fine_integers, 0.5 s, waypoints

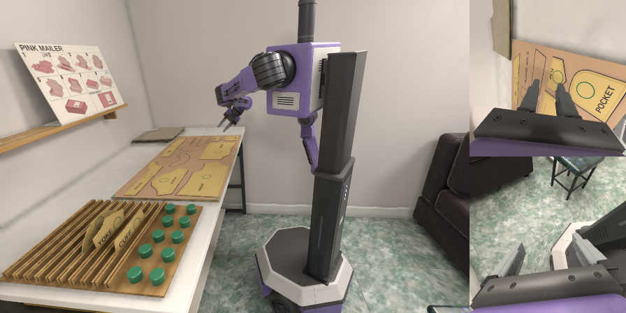R -79 -293 466, -65 14 -75, -1 98 19, 94. L 581 -62 886, 61 35 -71, -61 -36 -70, 34. Base. Camera -329 927 1286, 58 -70 -41, -79 -62 -7
-7855,-29290,46582,1049,-24287,-2309,9400,58090,-6230,88604,-20954,12109,-5043,3375,0,0,0

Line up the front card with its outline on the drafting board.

-7852,-29294,46587,1047,-24290,-2305,9400,57328,-5081,88732,-21281,11705,-4692,7375,-6,0,3
